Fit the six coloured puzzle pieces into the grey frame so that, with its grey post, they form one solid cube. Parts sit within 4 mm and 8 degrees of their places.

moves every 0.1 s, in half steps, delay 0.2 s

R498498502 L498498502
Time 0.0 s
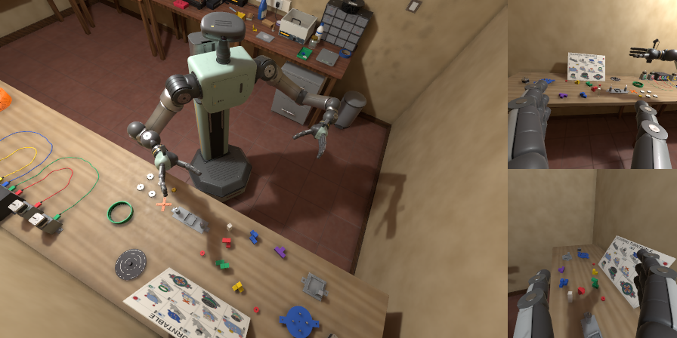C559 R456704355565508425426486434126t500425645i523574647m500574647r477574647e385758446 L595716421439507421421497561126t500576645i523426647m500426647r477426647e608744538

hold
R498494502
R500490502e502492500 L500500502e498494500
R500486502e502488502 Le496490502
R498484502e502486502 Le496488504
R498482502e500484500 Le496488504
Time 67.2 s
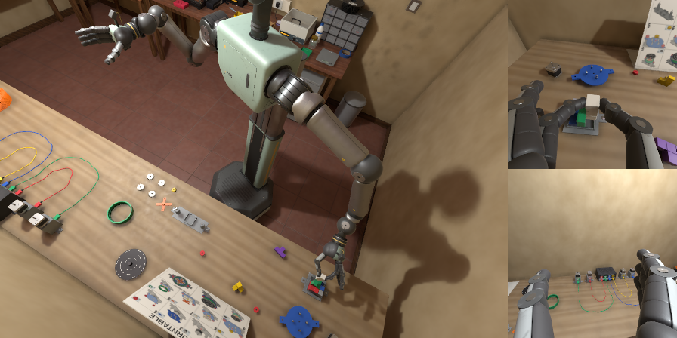C559 R368644460437508422422486561126t500425645i523574647m500574647r477574647e444698546 L608755280463549421410500543014t500517644i523421645m500485646r477416643e616651352

L502504500
L502506502502498500500
L502508502
L500510502500500500500
L500508502
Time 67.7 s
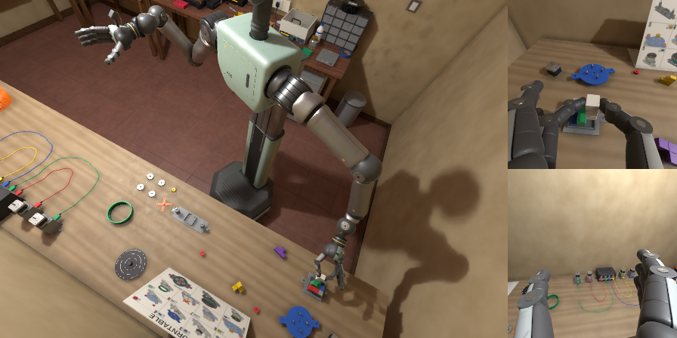C559 R368644460437508422422486561126t500425645i523574647m500574647r477574647e444698546 L609757279463549421409500542014t500517644i523421645m500485646r477416643e616652352

L500502502
L500500502
hold
hold
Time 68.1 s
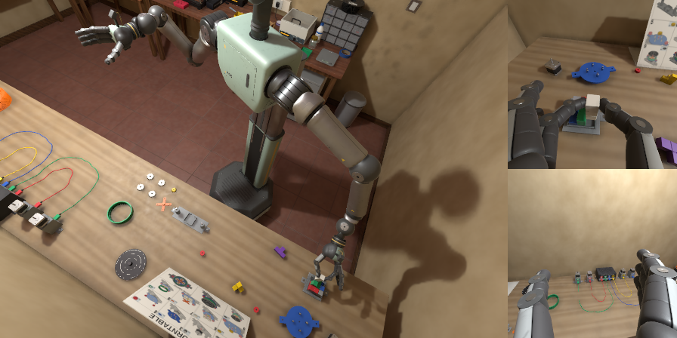C559 R368644460437508422422486561126t500425645i523574647m500574647r477574647e444698546 L609759279463549421410500543014t500517644i523421645m500485646r477416643e617654353

L498506502
L496512502500498500500
L496516502
L498516502
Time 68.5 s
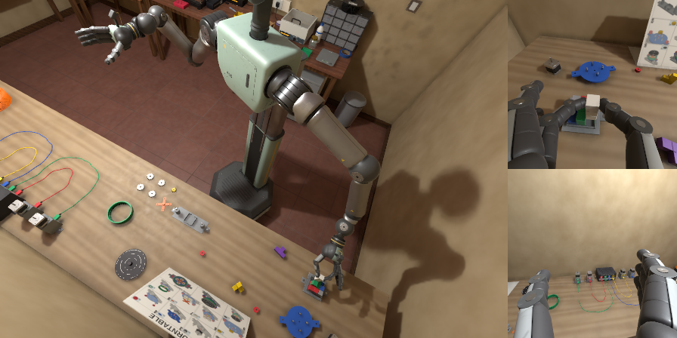C559 R368644460437508422422486561126t500425645i523574647m500574647r477574647e444698546 L608760279463549421409500542014t500517644i523421645m500485646r477416643e617655354

L500514502
L502510502
L500506502
hold
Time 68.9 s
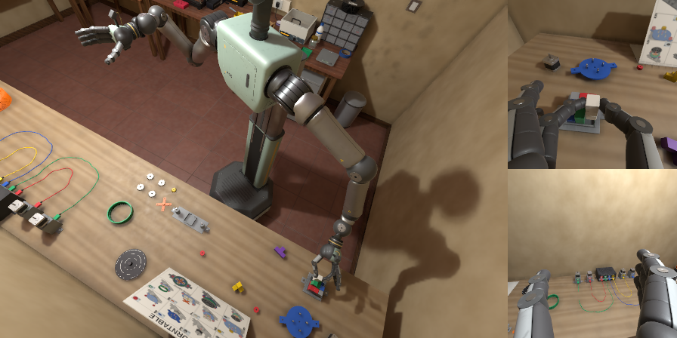C559 R368644460437508422422486561126t500425645i523574647m500574647r477574647e444698546 L608764279464549421409500542014t500517644i523421645m500485646r477416643e617659356

hold
hold
L502508500498500500500
L504518500
L504522502
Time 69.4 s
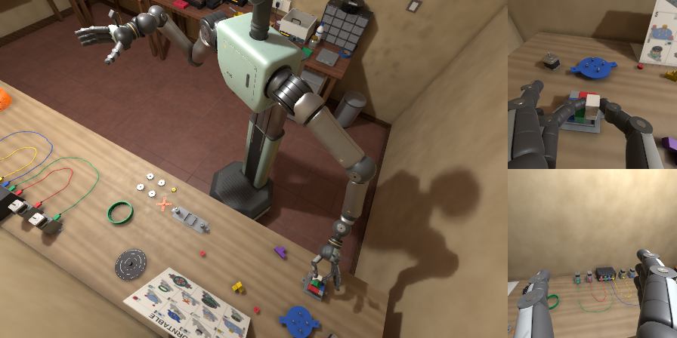C559 R368644460437508422422486561126t500425645i523574647m500574647r477574647e444698546 L608764279463549421409500542014t500517644i523421645m500485646r477416643e617659356

L502520500
L502518502500498500500
L500516502
L500514502
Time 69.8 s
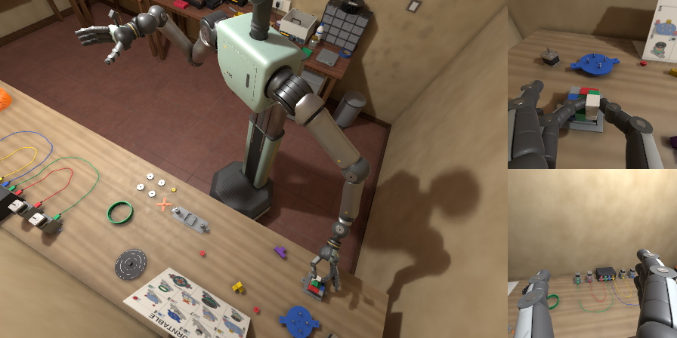C559 R368644460437508422422486561126t500425645i523574647m500574647r477574647e444698546 L608770279464549420409500542014t500517644i523421645m500485646r477416643e617667360

L500512502
hold
L500500502
hold
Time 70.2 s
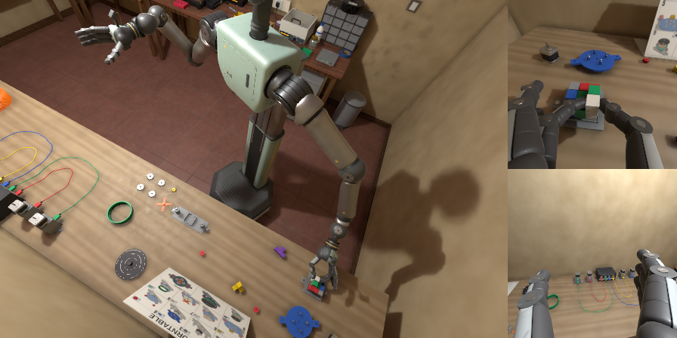C559 R368644460437508422422486561126t500425645i523574647m500574647r477574647e444698546 L608773279464548420409500541014t500517644i523421645m500485646r477416643e616670362

hold
Lt500490496i500501500m500516493r500496498
Lt500496499m500506498r500499499
Lt500501500i500499500m500499500r500501500
Li500499500r500501501
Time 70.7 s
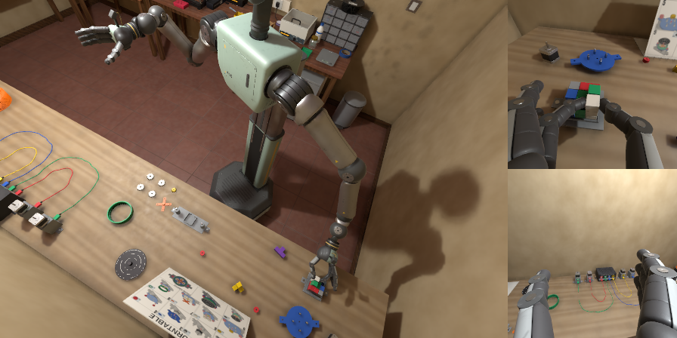C559 R368644460437508422422486561126t500425645i523574647m500574647r477574647e444698546 L608773279464549420409500541014t500517644i523422645m500485646r477415642e616670362

Lt500501500
Lt500501500m500500499
Lt500503500i500496498m500497500r500498499
Lt500504500m500495500r500497498
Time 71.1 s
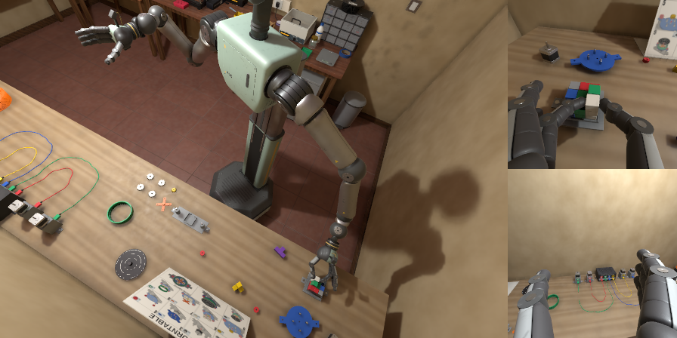C559 R368644460437508422422486561126t500425645i523574647m500574647r477574647e444698546 L608773279464549420409500541018t500519645i523421645m500483646r477415643e616670362

Lm500496500
Lt500502500i500490494r500493495
Li500487492m500499500r500490493
Li500487491r500486489
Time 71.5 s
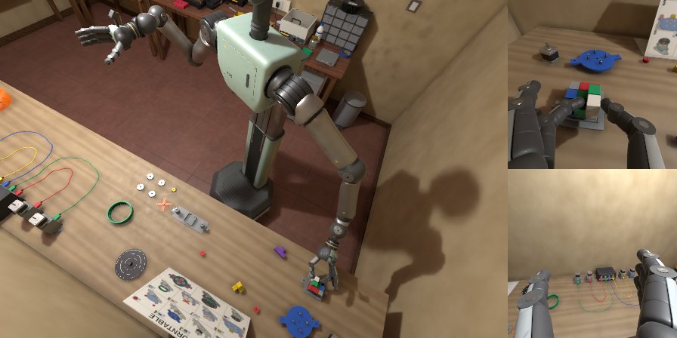C559 R368644460437508422422486561126t500425645i523574647m500574647r477574647e444698546 L608773279464549420409500541025t500522645i523418643m500480646r477414642e616670362

Li500489492
Lt500501500i500491494
Lr500493494
L502496502t500503500i500496497m500497500
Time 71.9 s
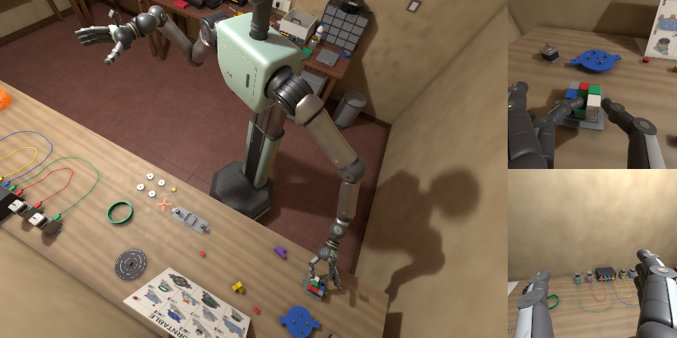C559 R368644460437508422422486561126t500425645i523574647m500574647r477574647e444698546 L608773279464549420409500541026t500523645i523405634m500479646r477405636e616670362

L500480502t500506500m500494500
L496462500500498502500t500509500i500499499m500491500r500494494
L482450499509486511500t500510500m500490500r500496496
L464446498517472521500t500508500
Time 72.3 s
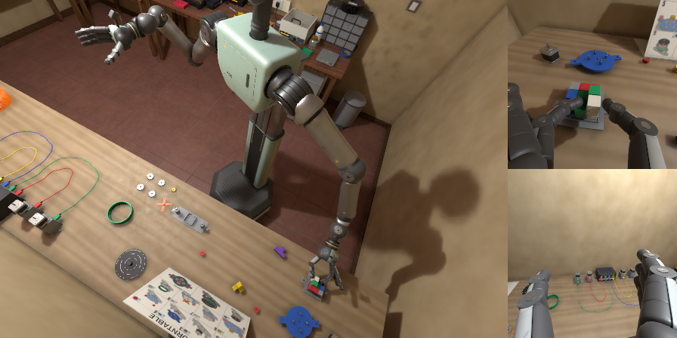C559 R368644460437508422422486561126t500425645i523574647m500574647r477574647e444698546 L608770279464548420409500541033t500526645i523398629m500476646r477401633e617665359

L438452496528458530500r500498498
L420464497534446536500
L408474498536440540500r500498498
L406484496538440540500
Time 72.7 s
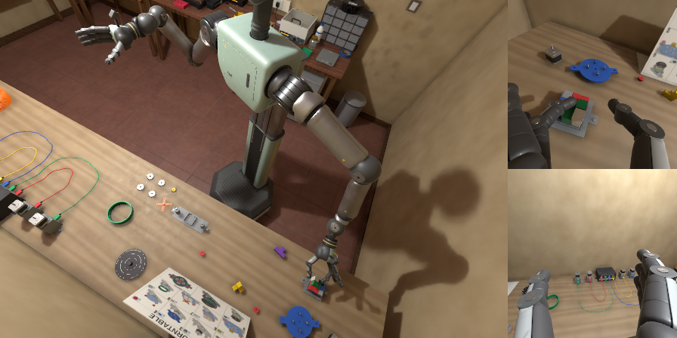C559 R368644460437508423422486562126t500425645i523574647m500574647r477574647e444698545 L601761278473554420404482521049t500534645i523398629m500468646r477402633e614649349

L405492494539442542500r500495496
L407496494539440542500
L411502493538438540500
L409504491539438542500
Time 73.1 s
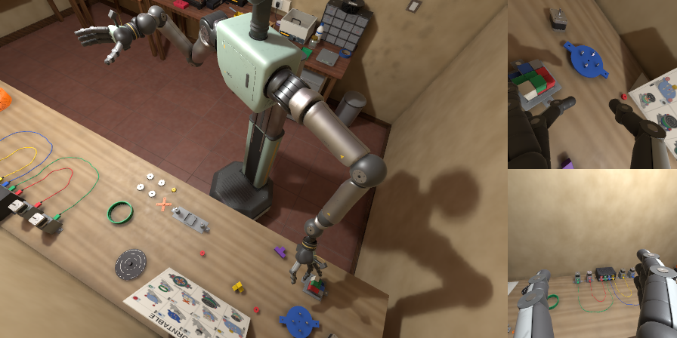C559 R368644460437508423422486562126t500425645i523574647m500574647r477574647e444698546 L578758276490572431420453463050t500535645i523398629m500467646r477402633e602630337

L411512493538440540500r500498498
L411514489538438540500
L415520491538438540500
L415524493539438542500r500498498
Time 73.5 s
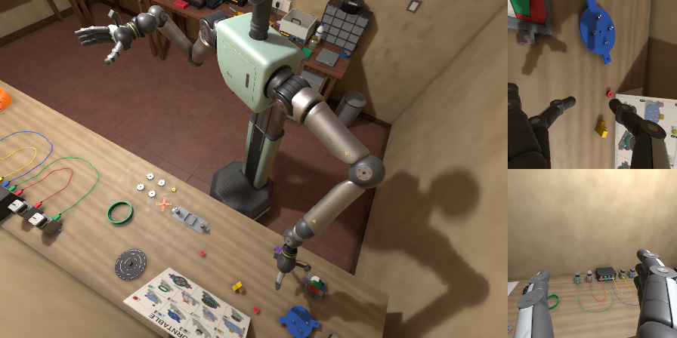C559 R368644460437508422422486561126t500425645i523574647m500574647r477574647e444698546 L557760274494586450464451421050t500535645i523398629m500467646r477399630e606645341

L416528495539440542500r500497497
L420532495536442540500
L430532496532448534500
L446528497528456528500
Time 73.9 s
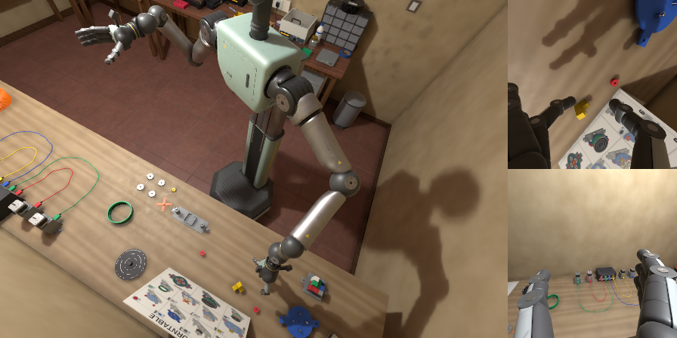C559 R368644460437508422422486561126t500425645i523574647m500574647r477574647e444698546 L538766272483594471519474405050t500535645i523398629m500467646r477399631e595670343

L462524498521466523500
L476520501515476517500
L490510501507488510500
hold
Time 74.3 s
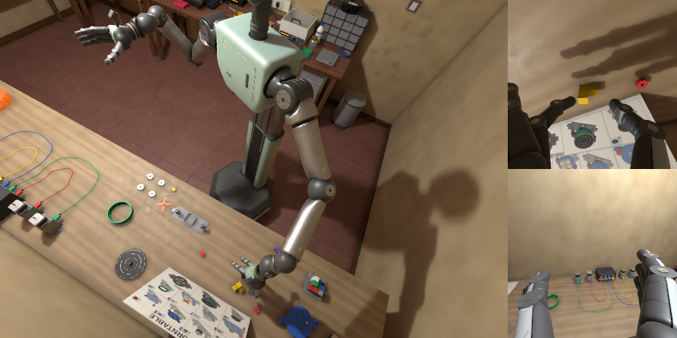C559 R368644460437508423422486561126t500425645i523574647m500574647r477574647e444698546 L525772271471594483550500413050t500535645i523398629m500467646r477399631e584679343

hold
hold
hold
hold
L504498502
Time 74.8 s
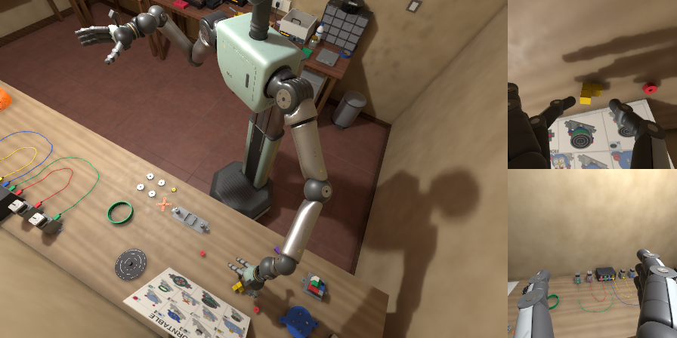C559 R368644460437508422422486561126t500425645i523574647m500574647r477574647e444698546 L525773271469594484553502415050t500535645i523398629m500467646r477399631e584679343

hold
hold
hold
L492516498500500498500
L484534497
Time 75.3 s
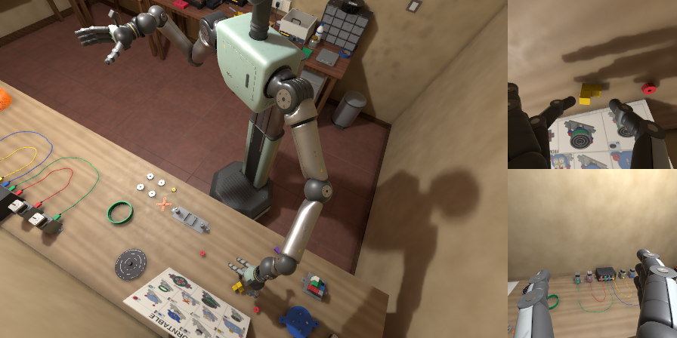C559 R368644460437508422422486561126t500425645i523574647m500574647r477574647e444698546 L525773271469594484553502415050t500535645i523398629m500467646r477399631e584679343

L484538497
L488536497500498500500
L492528496
L494520498
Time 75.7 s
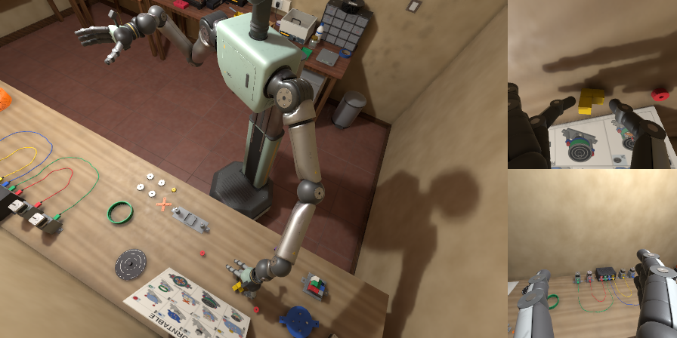C559 R368644460437508423422486561126t500425645i523574647m500574647r477574647e444698546 L522781270470594484553502415050t500535645i523398629m500467646r477399631e576683342

L498510500
hold
hold
hold
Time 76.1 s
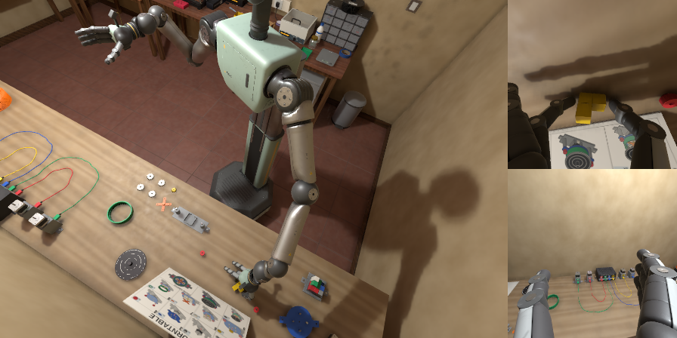C559 R368644460437508422422486561126t500425645i523574647m500574647r477574647e444698546 L521784269470594483553502415050t500535645i523398629m500467646r477399631e573683342

Lt500499500m500501500r500498498
Lt500496500m500504500
hold
Lt500496500m500504500
Lt500496500m500504500
Lt500496500m500504500
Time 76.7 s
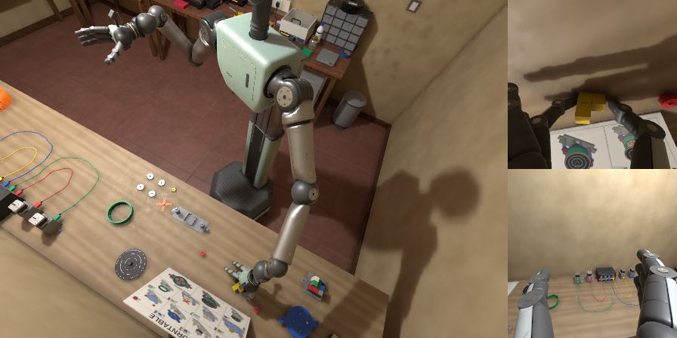C559 R368644460437508422422486561126t500425645i523574647m500574647r477574647e444698546 L521784269470594483553501416045t500533645i523398629m500470646r477400632e573684342

Lt500496500m500504500
Lt500496500
Lt500496500
Lt500496500
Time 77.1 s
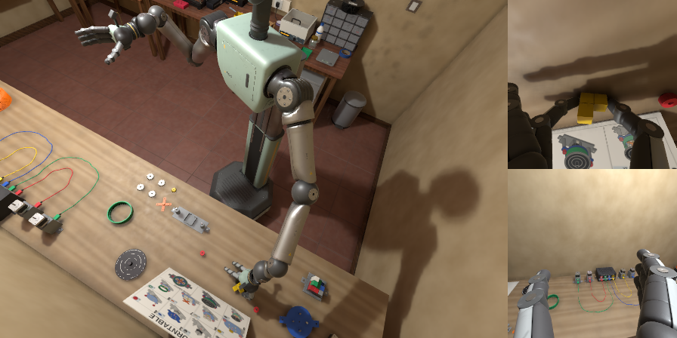C559 R368644460437508422422486561126t500425645i523574647m500574647r477574647e444698546 L521784269470594483553501415039t500531645i523398629m500474646r477400632e573684342

Li500501501m500507499
Lt500487497i500505504m500519494r500501500
Lt500479494i500506505m500530488r500503503
Li500506505m500526489r500506505
L500498506t500481495i500506505m500523492r500506504
L502484506t500484496i500506505m500519494r500506504
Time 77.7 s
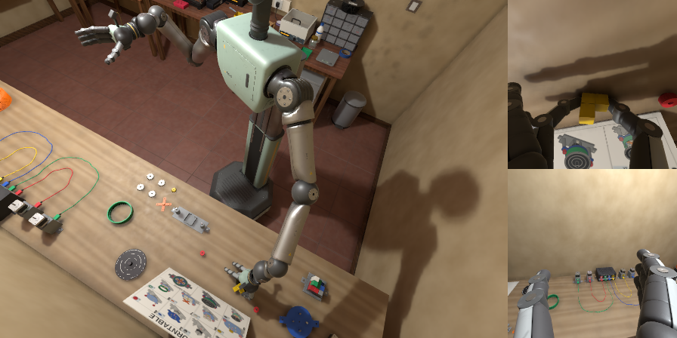C559 R368644460437508422422486561126t500425645i523574647m500574647r477574647e444698546 L521784269470594483553501415034t500530645i523402633m500478646r477404635e573683342

L508464504502502496500t500488497i500507505m500514496r500505503
L528446502501510482500t500494499i500507504m500507498r500507504
L552442503502518468500t500497500i500504503m500505499r500505503
L576442503501522456500i500503501r500503502
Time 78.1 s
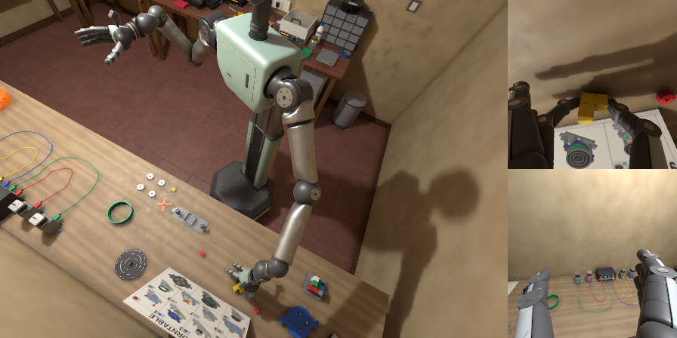C559 R368644460437508422422486561126t500425645i523574647m500574647r477574647e444698546 L521780269472594484553501415034t500529645i523408637m500477646r477410639e575682341

L596444504503526448500t500496499i500502501r500501500
L608452503503526444500i500499499m500507498
L612460503502528442500t500495499i500501500
L617466505502528440500i500502501m500508498
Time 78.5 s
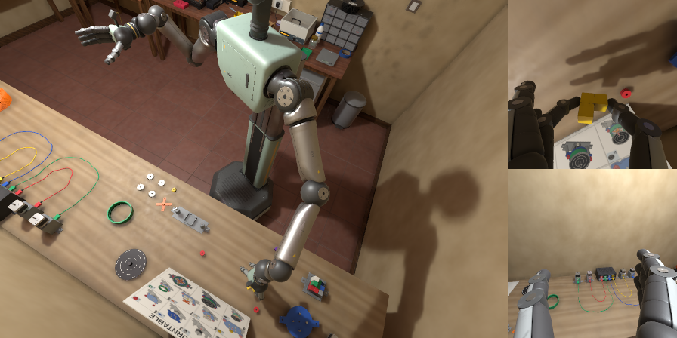C559 R368644460437508422422486561126t500425645i523574647m500574647r477574647e444698546 L538769270499599487536488408036t500530645i523413641m500476647r477414642e578673337

L617472507502528440500t500494499i500504502r500501501
L615478507503528444500i500503502r500502501
L615484507503528444500t500495499
L619490507502528442500t500496499m500507498
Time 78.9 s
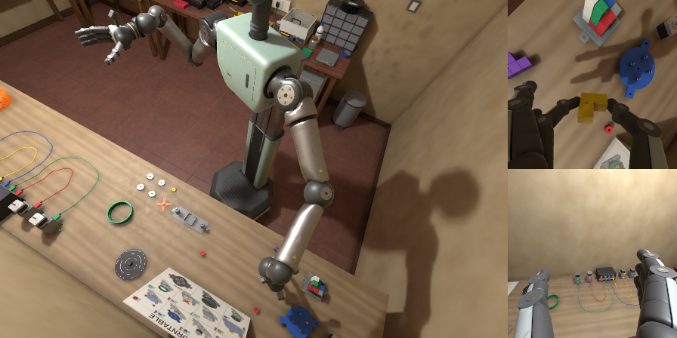C559 R368644460437508422422486561126t500425645i523574647m500574647r477574647e444698546 L566761270542589483505480402036t500529645i523415641m500476647r477415641e580668334

L613496505502526442500i500499500r500499500
L611502505502526442500i500499499
L603510508501526446500t500495499
L591520509501524452500m500508498
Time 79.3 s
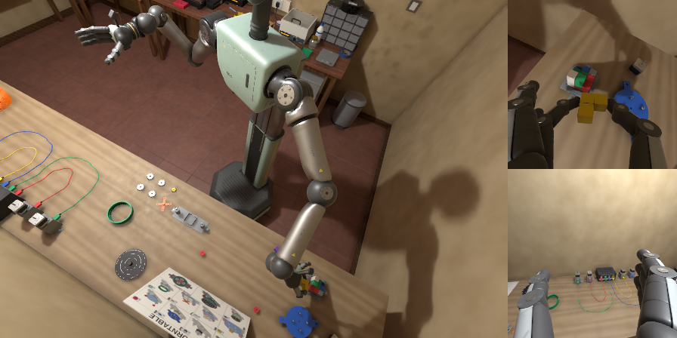C559 R368644460437508422422486561126t500425645i523574647m500574647r477574647e444698546 L590758271569568474479485403036t500529645i523416642m500476647r477416642e582668335

L570526506502520462500r500501500
L546526505500514472500i500501501
L524524505499508484500r500501500
L508516504500504494500
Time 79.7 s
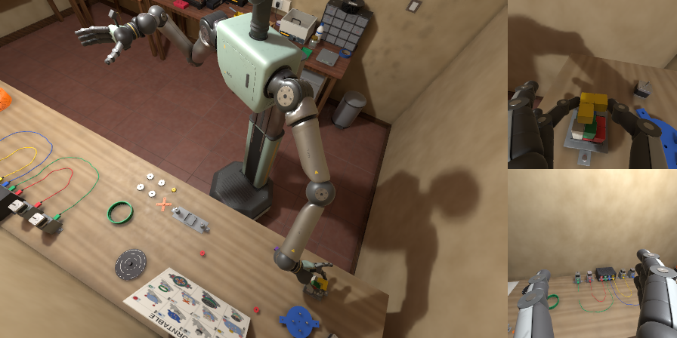C559 R368644460437508422422486561126t500425645i523574647m500574647r477574647e444698546 L611763271583539461458499409036t500529645i523416642m500476647r477416642e581675339

Lt500496499i500499500m500505498r500499500
Lt500497499i500497498m500505499r500496498
Li500495497r500495497
Lr500496497
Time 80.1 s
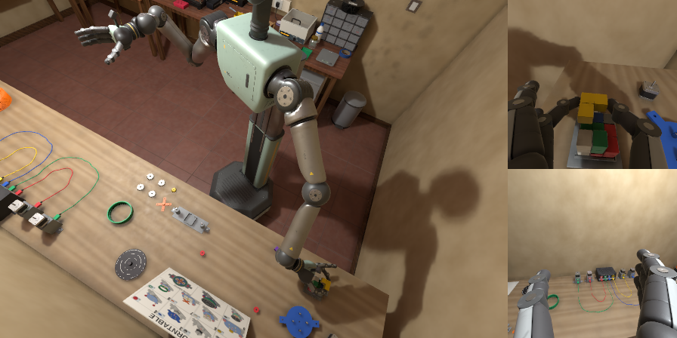C559 R368644460437508422422486561126t500425645i523574647m500574647r477574647e444698546 L613766272584534458455501411036t500529645i523415642m500476647r477416642e580676339

hold
hold
L498498502
hold
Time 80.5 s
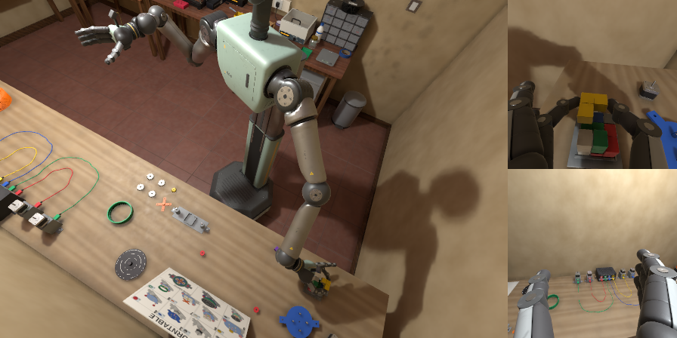C559 R368644460437508422422486561126t500425645i523574647m500574647r477574647e444698546 L613766272584535458455501411036t500530645i523412640m500476647r477411639e580676339

hold
hold
L500502504
L500506504498500502500
L502508502
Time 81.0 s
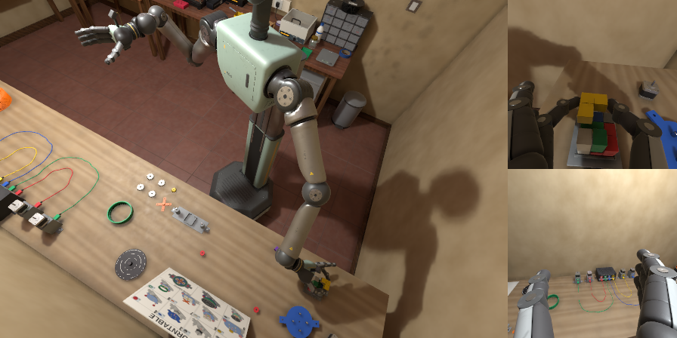C559 R368644460437508422422486561126t500425645i523574647m500574647r477574647e444698546 L612766272584535458455501411036t500530645i523411640m500476647r477411639e580677339

L502508502
L500508502
L500508502
hold
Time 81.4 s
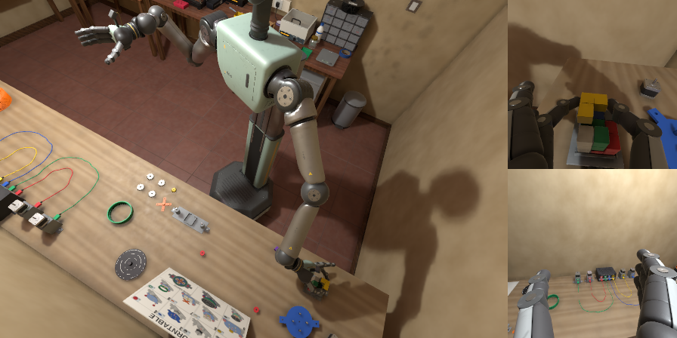C559 R368644460437508422422486561126t500425645i523574647m500574647r477574647e444698546 L612768272584535458455500411036t500530645i523411640m500476647r477411639e580677340

L500500502
hold
hold
L500504502498500500500
L500510502
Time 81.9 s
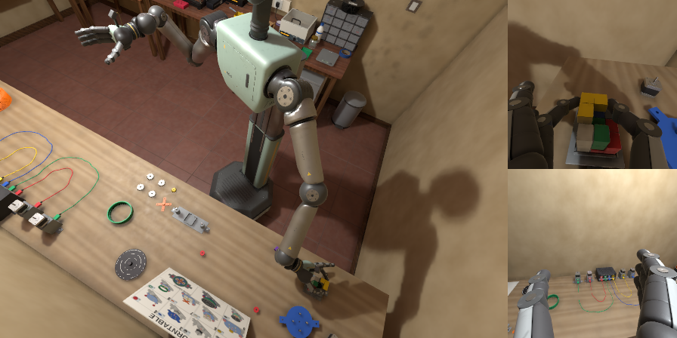C559 R368644460437508422422486561126t500425645i523574647m500574647r477574647e444698546 L612769272584535458455500411036t500530645i523411640m500476647r477411639e579678340

L500514502
L500512500500502502500
L498510502
L500508502
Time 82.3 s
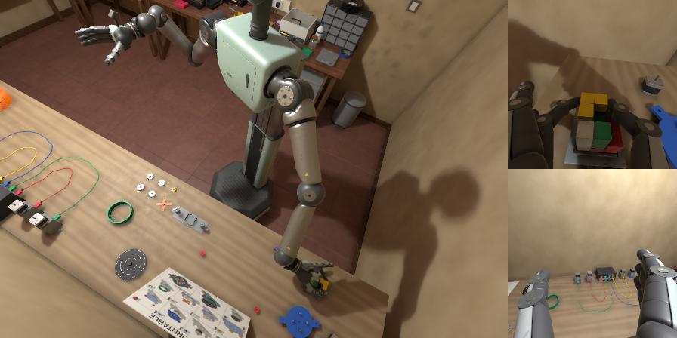C559 R368644460437508422422486561126t500425645i523574647m500574647r477574647e444698546 L612772272583535457455499411036t500530645i523411640m500476647r477411639e577680341

L500506502
hold
hold
Lt500498500m500503499
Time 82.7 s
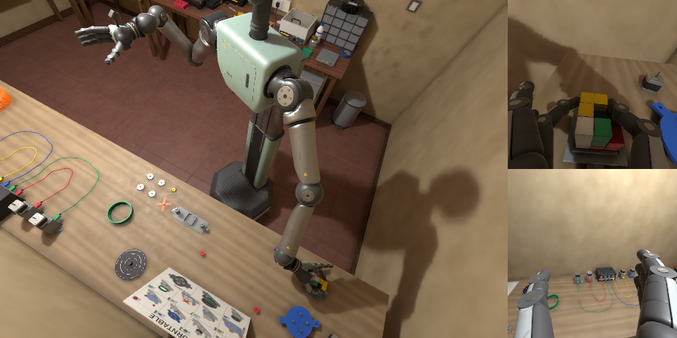C559 R368644460437508422422486561126t500425645i523574647m500574647r477574647e444698546 L612773272583535457455499411036t500530645i523411640m500476647r477411639e576681341

Lt500499500m500501500
Lt500501500m500499500
Lt500501500m500499500
Lt500502500m500499500
Lt500502500m500499500
Lt500505500m500496500
Lt500504500
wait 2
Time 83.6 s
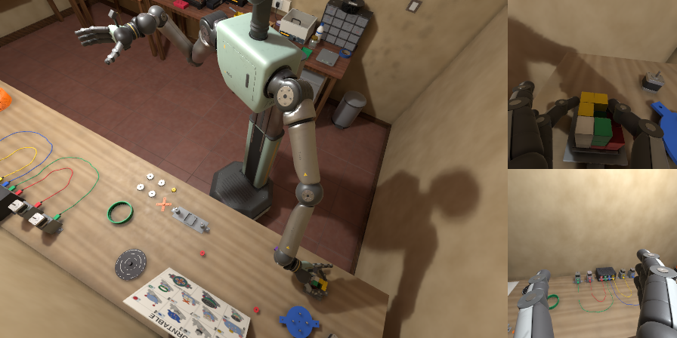C559 R368644460437508422422486561126t500425645i523574647m500574647r477574647e444698546 L612774272583536457454499411044t500534645i523411640m500472647r477411639e576681341

hold
hold
L502480502t500503500i500494496m500495500r500494497
L500462504498498502500t500507500i500490493m500492500r500492495
L493456510497490514500t500510500i500489492m500489500r500491493
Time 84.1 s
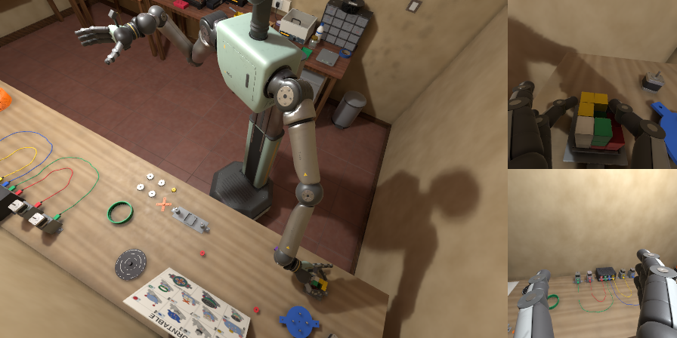C559 R368644460437508422422486561126t500425645i523574647m500574647r477574647e444698546 L612773272583536457454499411047t500535645i523411640m500470647r477411639e576681341

L481462519496484528500t500510500i500492493m500489500r500493494
L468470530494476540500t500507500i500495495r500494495
L458482541493470551500t500503500i500497497
L453490545491466557500r500497498
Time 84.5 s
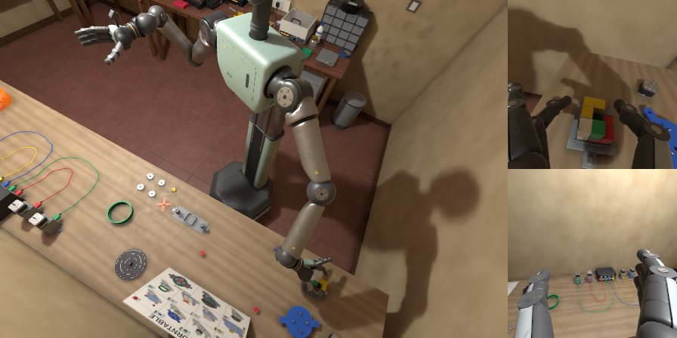C559 R368644460437508422422486561126t500425645i523574647m500574647r477574647e444698546 L609765275580546463463491408067t500544645i523401632m500459647r477401632e584674339

L453496547493466557500i500498499
L451500551494466558500
L451504551494466558500
L449508551494466558500
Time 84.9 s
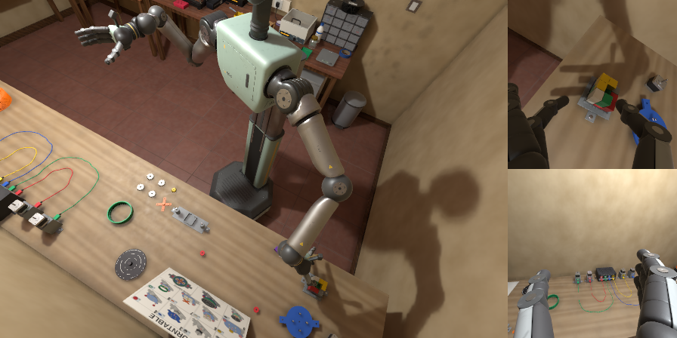C559 R368644460437508422422486561126t500425645i523574647m500574647r477574647e444698546 L597764286559577478498474403071t500545645i523397629m500456647r477397629e597660339

L447512551494466558500
L447514553494466560500
L449516553494468560500
L451516553494468560500
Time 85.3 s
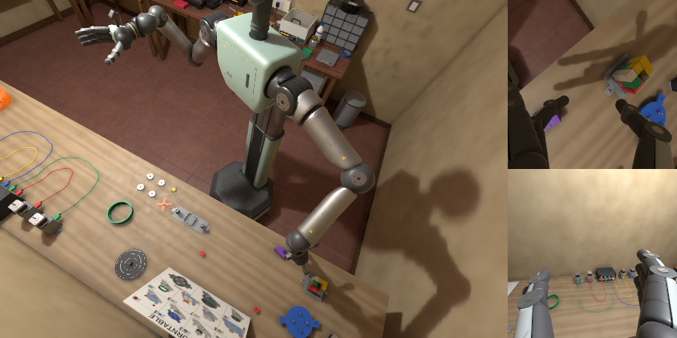C559 R368644460437508422422486561126t500425645i523574647m500574647r477574647e444698546 L587767295531594484530474408071t500545645i523397629m500456647r477397629e604647340

L453518553494468558500
L461516544493472553500
L470514536495476544500
L480510527496482536500
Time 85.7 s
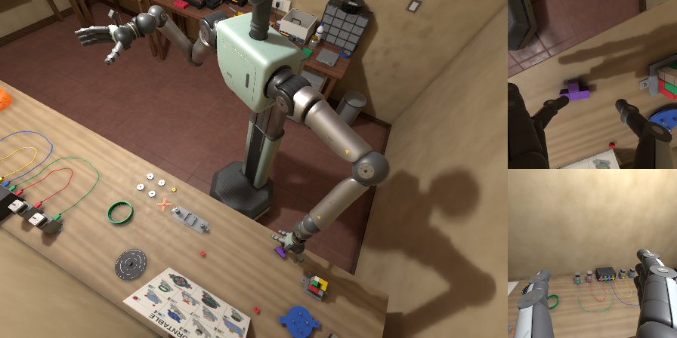C559 R368644460437508423422486561126t500425645i523574647m500574647r477574647e444698546 L575771307491598481562490422071t500545645i523397629m500456647r477397629e605630339

L487508519498488526500
L494504508497494514500
hold
hold
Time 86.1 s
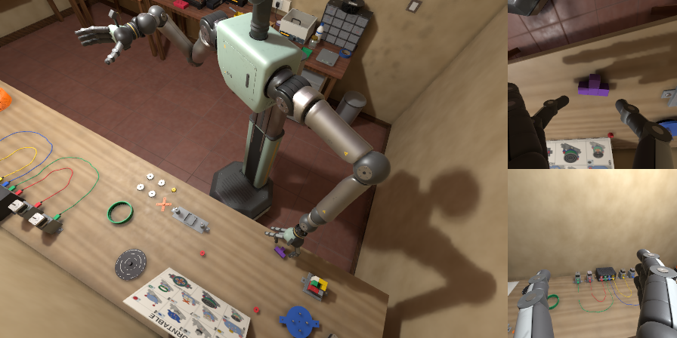C559 R368644460437508422422486561126t500425645i523574647m500574647r477574647e444698546 L571773311476594477570501429071t500545645i523397629m500456647r477397629e606631339

hold
L500518498500502500500
L498536494502506500500
L496538492
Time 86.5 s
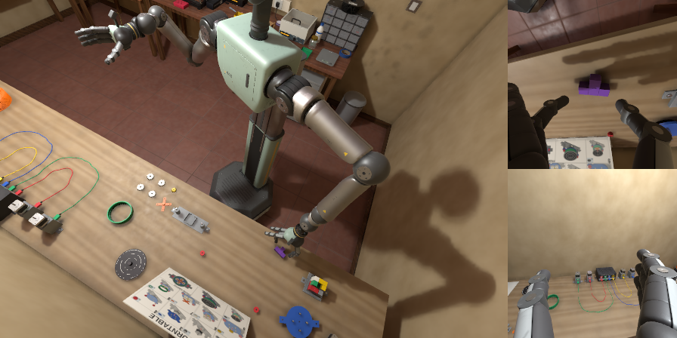C559 R368644460437508422422486561126t500425645i523574647m500574647r477574647e444698546 L571775311475594477570501428071t500545645i523397629m500456647r477397629e606633340

L496532492500502500500
L496526494
L494520496
hold
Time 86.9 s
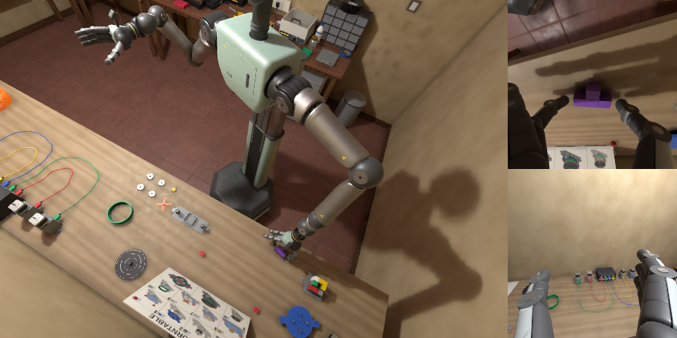C559 R368644460437508422422486561126t500425645i523574647m500574647r477574647e444698546 L570783309474594478568502427071t500545645i523397629m500456647r477397629e607642342

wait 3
Lt500496500m500503500
Lt500495500m500504500
hold
Lt500495500m500505500
